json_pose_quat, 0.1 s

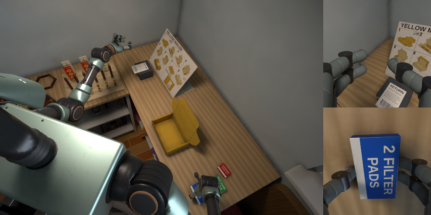R 187 -472 19, -6 -5 -100, 69 -72 -1, 55, tips 0 -37 145, 12 35 146, -12 35 147. L 808 197 355, 94 -13 -31, -18 -97 -14, 28, tips 0 23 146, 12 -22 146, -12 -22 146. Base. Camera 33 -262 1082, 49 13 -86, 32 -95 4
{"right": {"position": [0.187, -0.472, 0.019], "rotation": [0.011, 0.927, 0.372, -0.035], "gripper": 0.055, "thumb": [0.000, -0.037, 0.145], "index": [0.012, 0.035, 0.146], "middle": [-0.012, 0.035, 0.147]}, "left": {"position": [0.808, 0.197, 0.355], "rotation": [0.003, -0.802, 0.112, -0.586], "gripper": 0.028, "thumb": [0.000, 0.023, 0.146], "index": [0.012, -0.022, 0.146], "middle": [-0.012, -0.022, 0.146]}, "base": [0.000, 0.000, 0.000]}

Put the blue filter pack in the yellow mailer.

{"right": {"gripper": 0.038, "thumb": [0.000, -0.027, 0.143], "index": [0.012, 0.027, 0.146], "middle": [-0.012, 0.027, 0.146]}, "left": {"rotation": [0.002, -0.803, 0.112, -0.586], "thumb": [0.000, 0.023, 0.145], "middle": [-0.012, -0.021, 0.147]}}
